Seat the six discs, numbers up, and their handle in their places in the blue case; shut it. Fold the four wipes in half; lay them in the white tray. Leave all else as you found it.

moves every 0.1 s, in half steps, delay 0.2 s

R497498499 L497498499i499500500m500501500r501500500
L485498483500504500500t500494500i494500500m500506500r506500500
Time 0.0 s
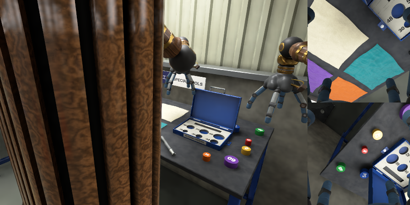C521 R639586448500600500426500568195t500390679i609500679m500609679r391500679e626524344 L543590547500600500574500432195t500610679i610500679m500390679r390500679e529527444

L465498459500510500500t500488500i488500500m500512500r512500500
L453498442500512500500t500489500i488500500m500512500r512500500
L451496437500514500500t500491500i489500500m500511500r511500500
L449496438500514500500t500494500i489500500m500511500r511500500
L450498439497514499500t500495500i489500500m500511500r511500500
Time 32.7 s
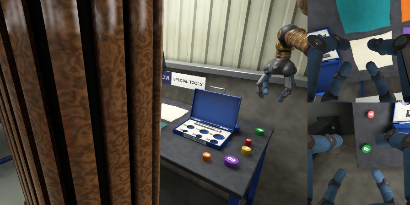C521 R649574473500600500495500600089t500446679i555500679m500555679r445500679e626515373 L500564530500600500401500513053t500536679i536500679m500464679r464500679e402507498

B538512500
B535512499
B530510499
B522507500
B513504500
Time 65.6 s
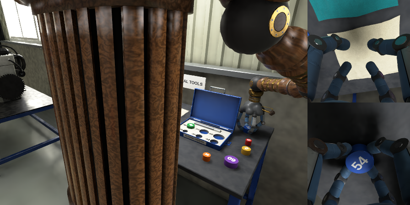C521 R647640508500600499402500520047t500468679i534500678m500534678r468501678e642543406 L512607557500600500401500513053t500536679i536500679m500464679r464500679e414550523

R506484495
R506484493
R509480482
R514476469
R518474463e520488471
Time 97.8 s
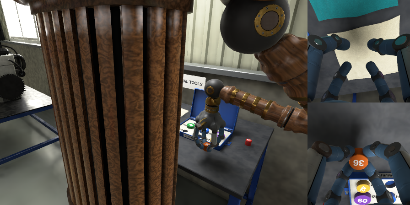C521 R566629443500600500490500599029t500476678i524500678m500524678r476500678e638569370 L512607556500600500401500513053t500536679i536500679m500464679r464500679e414550523

R502500576
R502500576
R502500574
R502498576
R502498576
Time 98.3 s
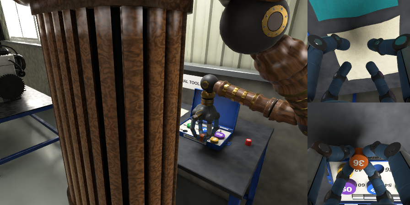C521 R567629466500600499490501599029t500476678i524500678m500524678r476500678e633568388 L512607557500600500401500513053t500536679i536500679m500464679r464500679e414550523

R502500570e486482555
R502508541
R503516512
R501518497
R500516496
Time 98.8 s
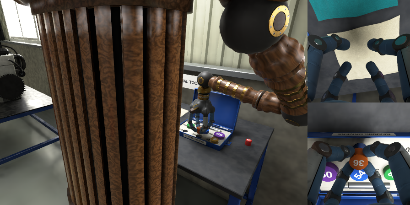C521 R567630485500600499490501599029t500476678i524500678m500524678r476500678e629565402 L512607557500600500401500513053t500536679i536500679m500464679r464500679e414550523

R500510496
hold
hold
hold
R499502498
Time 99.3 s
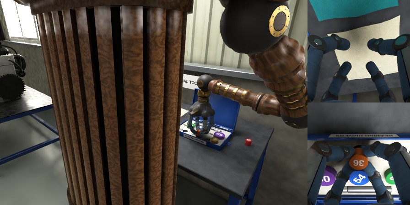C521 R567633485500600500490500599029t500476678i524500678m500524678r476500678e629567401 L512607556500600500401500513053t500536679i536500679m500464679r464500679e414550523

R499504498
R499504498
R499504498
R498504496
R498504496
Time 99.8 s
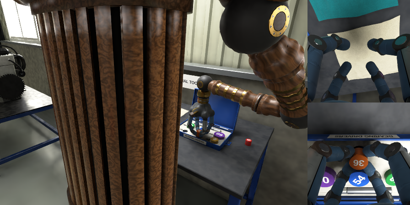C521 R567634485500600500490500599029t500476678i524500678m500524678r476500678e628567401 L512607556500600500401500513053t500536679i536500679m500464679r464500679e414550523

R499504498
R499506498
R501506497
R501504497
hold
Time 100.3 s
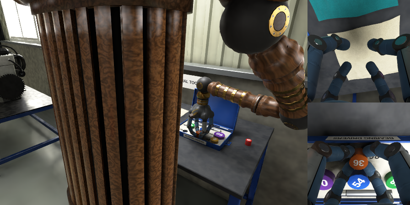C521 R567636485500600500490500599029t500476678i524500678m500524678r476500678e628568400 L512607556500600500401500513053t500536679i536500679m500464679r464500679e414550523

hold
R501502497t500513493i481499490m500482491r518499491
Rt500499500i499500500m500499500r501500500
R501500497i501500500m500501500r499500500
Rt500499500i501500500m500501500r499500500
Rt500499499i502500499m500501499r499500499
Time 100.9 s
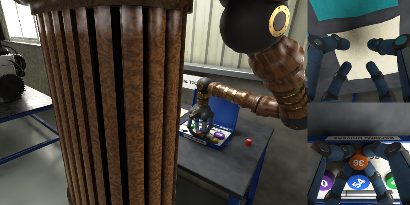C521 R567637485500600500490500599031t500475678i525500679m500525678r475500678e628568400 L512607556500600500401500513053t500536679i536500679m500464679r464500679e414550523

Rt500498500i503500500m500502500r498500500
Rt500494500i507500500m500506500r494500500
Rt500493500i508500500m500508500r493500500
Rt500493501i508500501m500508501r492500501
Rt500495501m500506501
Rt500498501i503500501m500502501r498500501
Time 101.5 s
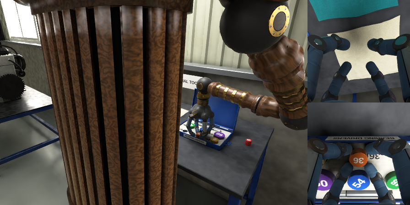C521 R567637485500600500490500599045t500468678i532500678m500532678r468500678e628568400 L512607556500600500401500513053t500536679i536500679m500464679r464500679e414550523

Rt500503499i496500498m500495498r505500498
Rt500508497i489500495m500488495r512500495
Rt500513495i482500492m500481492r519500492
Ri486500494m500486494r514500494
Rt500503499i494500499m500495499r507500498
Rt500497501i502500502m500503502r499501501
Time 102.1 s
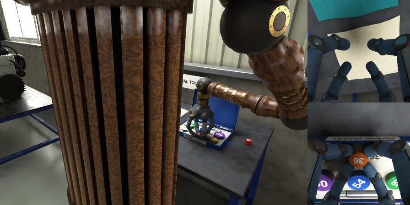C521 R567637485500600500490500599036t500471677i527500675m500527675r473500676e628568400 L512607557500600500401500513053t500536679i536500679m500464679r464500679e414550523

R499490498t500499500i501500500m500501500r499500500
R499478498t500501500i499500499m500499499r501500499
R499470498t500501500i499500499m500499499r500500499
R501468497t500498500i502500500m500502500r497500500
R520474491t500494501i506500502m500506502r494500502e517484494
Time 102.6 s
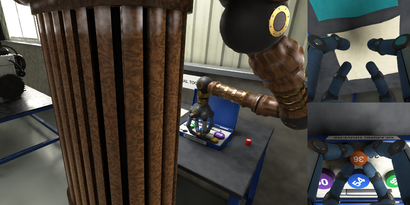C521 R567636485500600500490500599035t500472676i527500676m500526676r473500676e628568401 L512607556500600500401500513053t500536679i536500679m500464679r464500679e414550523

R553484482t500493502i507500503m500508503r493500503e530484470
R579492474i506500503m500507503r494500503e537486452
R588496470t500497502i504500502m500505502r495500502e539486446
R586494471t500498501i503500501m500503501e535484448
R585494474e532484450
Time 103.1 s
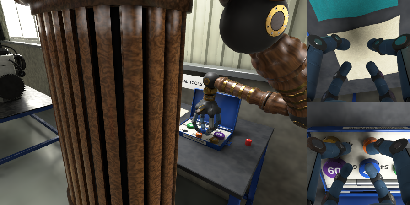C521 R577629482500600500490500599046t500466678i533500678m500532678r468500678e634564395 L512607557500600500401500513053t500536679i536500679m500464679r464500679e414550523

R585494474e528482452
R585496474e526482452
R584496472e525482453
R586494471e523482454
R586496480e520482462
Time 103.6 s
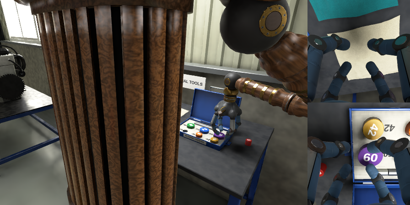C521 R600628475500600500490500599051t500464679i535500679m500535678r465500679e643560380 L512607557500600500401500513053t500536679i536500679m500464679r464500679e414550523

R583504492e516484477
R581508500e512484488
R582510501e512482492
R563518502
R529530500
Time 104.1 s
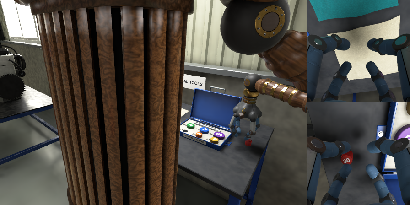C521 R623629472500600500490500599051t500464679i535500679m500535679r465500679e648555370 L512607556500600500401500513053t500536679i536500679m500464679r464500679e414550523

R504534498
R496530497
R498524496
R499522498
R501516497
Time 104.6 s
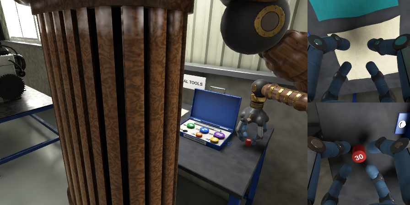C521 R631636472500600500490500599051t500464679i535500679m500535679r465500679e647556369 L512607556500600500401500513053t500536679i536500679m500464679r464500679e414550523

hold
hold
hold
Rt500506500i495500500m500496500r505500500
R499500498
Rt500506500i495500500m500496500r505500500
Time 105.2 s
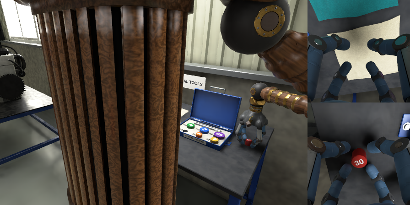C521 R631640472500600500490500599051t500464679i535500679m500535679r465500679e646558369 L512607556500600500401500513053t500536679i536500679m500464679r464500679e414550523

Rt500506500i494500500m500496500r505500500
Rt500506500i495500500m500496500r505500500
Rt500506500i494500500m500496500r505500500
Rt500506500i494500500m500495500r505500500
Rt500501500i494500500m500495500r505500500
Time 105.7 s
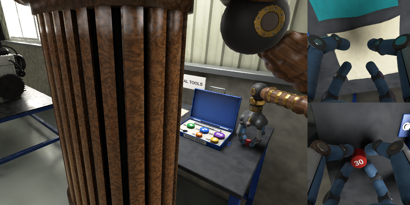C521 R631640472500600500490500599036t500474679i528500679m500529679r472500679e646558369 L512607556500600500401500513053t500536679i536500679m500464679r464500679e414550523

Ri494500500m500495500r506500500
Ri499500499m500500499r506500500
Rt500511495i486500492m500487493r513500493
Rt500520489i473500483m500475485r526500483
Rt500519489i472500483m500474485r526501482
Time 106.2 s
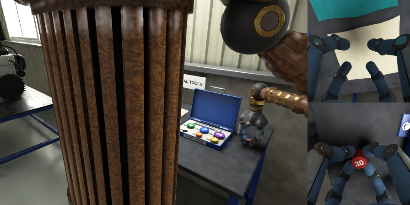C521 R631640472500600500490500599029t500477679i523500680m500525679r477500680e646558369 L512607556500600500401500513053t500536679i536500679m500464679r464500679e414550523

Rt500517490r525501484
hold
hold
R501484497
R499470498
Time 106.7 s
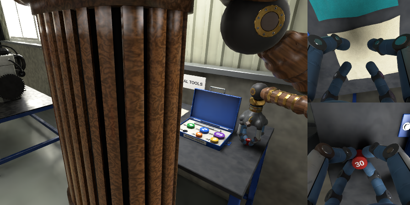C521 R631640472500600500490500599023t500480678i522501679m500523678r479500678e646558369 L512607556500600500401500513053t500536679i536500679m500464679r464500679e414550523

R491464500
R481462502
R476462505t500518490i471499482m500473484r526501484e508484516
R473464504t500520488i468499479m500470481r529501481
R462476498t500523486i465499476m500467478r532501478
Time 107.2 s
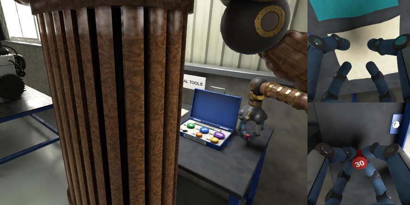C521 R629632473500600500490500599023t500480678i522501679m500523678r479500678e647556370 L512607556500600500401500513053t500536679i536500679m500464679r464500679e414550523

R449488491t500524485i463499474m500465477r534501476
R442496485i464499475r534501477
R439496488
R430498506
R421500526e481512553
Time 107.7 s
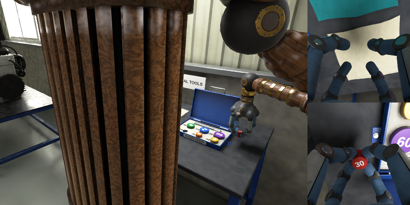C521 R616628472500600500490500599023t500481678i521501679m500523677r479500678e647556372 L512607556500600500401500513053t500536679i536500679m500464679r464500679e414550523

R417502534e477510564
R417500534e474512563
R416500533e470512565
R416500533t500521487i466500478m500468480r530502480e468512564
R416500533t500522486i465500476m500467478r532502478e465510563
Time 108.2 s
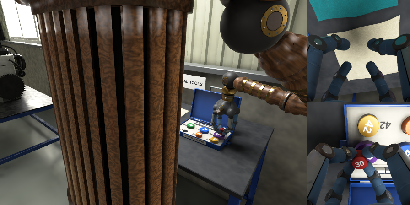C521 R594628480500600499490501599023t500481678i521501679m500523677r479500678e641560384 L512607557500600500401500513053t500536679i536500679m500464679r464500679e414550523

R417500534t500524485i464499475m500465477r533502477e463510563
R419500534t500521487i466499478m500468480r530502480e461508562
R419500534t500516491i473499484m500475486r523502486e458506561
R419500534m500475485e456504562
R416500533t500518490i471500482m500473484r525502485e454504561
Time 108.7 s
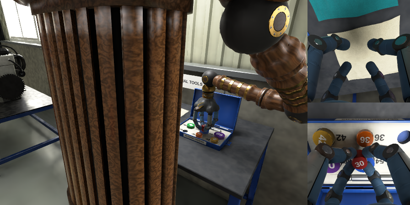C521 R574628488500600499490501599023t500481678i521501679m500523677r479500678e631563402 L512607556500600500401500513053t500536679i536500679m500464679r464500679e414550523

R416500533t500517491i473500483m500474485r524502486e451502560
R421500530t500519489i470499481m501471482r527502483e450500554
R453508517t500522487i466499478m501468480r530502481e468502530
R484514503t500524485i463499475m501465477r533502478
R501518497
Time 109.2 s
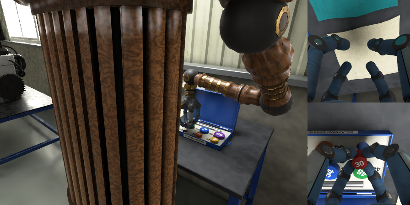C521 R550629499500600499490501599023t500481678i521501679m500523678r479500678e618563419 L512607557500600500401500513053t500536679i536500679m500464679r464500679e414550523

R503516496t500519489i470499481m500471483r526502484
R503510496t500516490i473500483m500474485r523502486
hold
hold
hold
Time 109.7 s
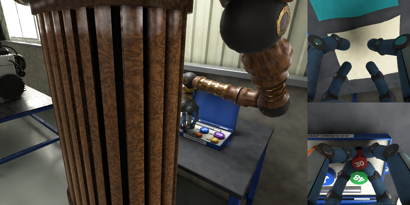C521 R550633499500600500490500599023t500481678i521501679m500523678r478500678e616565419 L513607556500600500401500513053t500536679i536500679m500464679r464500679e414550523

R499500498
R498502496
R498504496
R500504496
R500506496
R498506496
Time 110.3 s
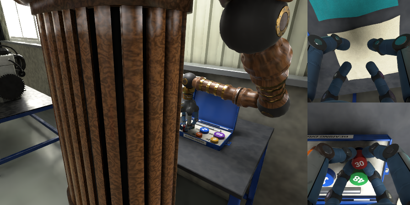C521 R549634499500600500490500599023t500481678i521501679m499523678r478500678e616565419 L512607556500600500401500513053t500536679i536500679m500464679r464500679e414550523

R499506498
R501504497
R501504497
R499504498r523503487
hold
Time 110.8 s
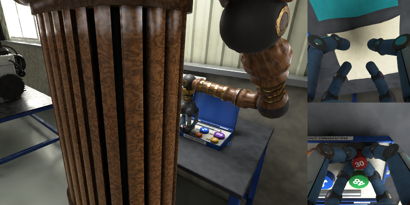C521 R549636499500600500490500599023t500481678i521501679m499523678r478500678e616566418 L512607557500600500401500513053t500536679i536500679m500464679r464500679e414550523

Rt499519489i470499481m501470482r526503484
Rt499522487i467499478m501467479r530503481
Rt499524485i464499474m501464475r533503478
Rt500518489i472500482m501472483r525502485
Rt500506497i490500495m500490495r509501496
Rt500499500i501500500m500501500r499500500
Rt500499500i501500500m500501500r499500500
Rt500498500i502500500m500501500r498500500
Rt500498500i502500500m500502500r498500500
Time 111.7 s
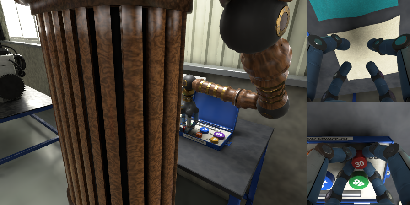C521 R549636499500600500490500599026t500479678i523501679m500525678r477500679e616566418 L512607556500600500401500513053t500536679i536500679m500464679r464500679e414550523

Rt500493500i507500500m500505500r494500500
Rt500493500i508500500m500507500r492500500
Rt500492501i508499501m500505501r492500501
R500500496t500494501i506499501m500504501r493500501
hold
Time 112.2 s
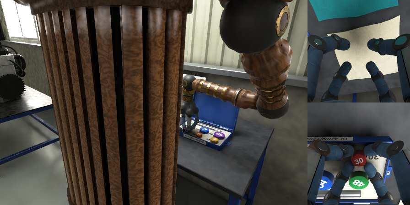C521 R549637499500600500490500599038t500473678i528501678m500530678r472500678e616566418 L512607557500600500401500513053t500536679i536500679m500464679r464500679e414550523

Rt500499500i501500500m500501500r499500500
Rt500504499i495500498m500495498r506500498
Rt500509497i488500495m500488495r514500495
Rt500514494i480500491m500481491r520500491
R499498498m500484492r516500492
Rt500493503i508500504m500508504r492501504
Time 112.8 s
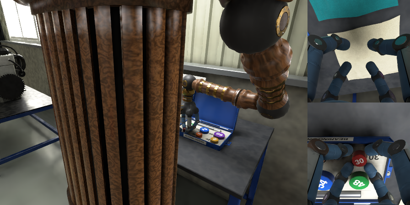C521 R549637499500600500490500599035t500473677i526500676m500527677r474500677e616566418 L512607556500600500401500513053t500536679i536500679m500464679r464500679e414550523

Rt500491504i510500505m501510506r490501505
Rt500490504i511500505m501511506r489501505
R501494497t500492502i508500502m500508502r491500502
R501484497t500488501i513500501m500513501r487500501
R499468498t500487500i514499500r490500500
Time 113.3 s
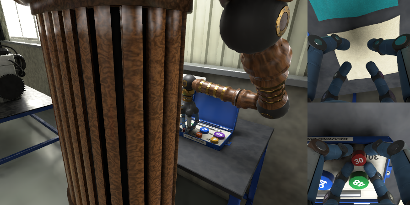C521 R549636499500600500490500599040t500470679i530500679m500529679r471500679e616566418 L512607556500600500401500513053t500536679i536500679m500464679r464500679e414550523

R498460496i508499499m500505499r495500499
R505456496t500498499i501500499e511480510
R521442501t500503499i497500499r501500499e520470510
R538426506t500504500i497500500e526466508
R545420506e528464507
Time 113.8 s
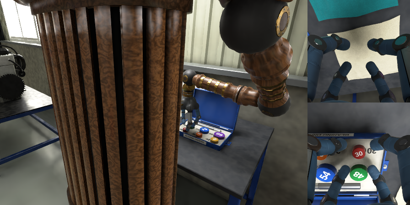C521 R549629499500600500490500599065t500456679i543500679m500540679r460500679e617564419 L512607556500600500401500513053t500536679i536500679m500464679r464500679e414550523

R545420506e528462507
R543420507e537438514
R543420507e543424515
R545420506e546410514
R543424507500500500500e540416510
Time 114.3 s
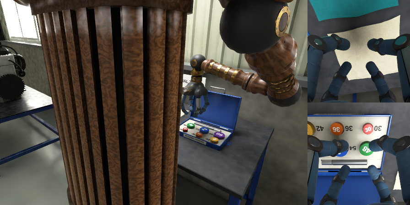C521 R559610501500600500490500599060t500460679i540500679m500540679r460500679e626552421 L512607556500600500401500513053t500536679i536500679m500464679r464500679e414550523

R544432515503500496500e528436507
R545440521506500495500e519456502
R545444525508500494500e514462502
R545444525510500493500e512462503
R545444525509500491500
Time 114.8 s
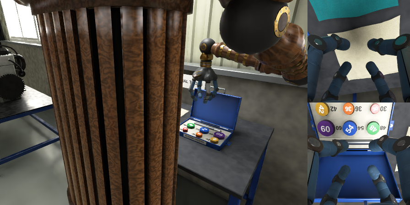C521 R573589505502600503490497599060t500460679i540500679m500540679r460500679e636533423 L512607556500600500401500513053t500536679i536500679m500464679r464500679e414550523

R545444525509500491500
R545446525510500493500
R543452526508500494500
R538472529505500496500
R533492533e496482511
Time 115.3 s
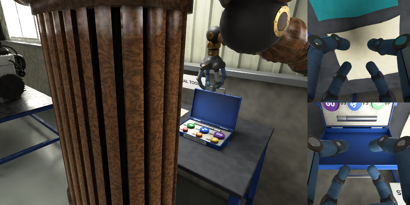C521 R585574513509599511489490599060t500460679i540500679m500540679r460500679e639523422 L512607557500600500401500513053t500536679i536500679m500464679r464500679e414550523

R532502536
R532502536
R530502537
R528502531
R518500516
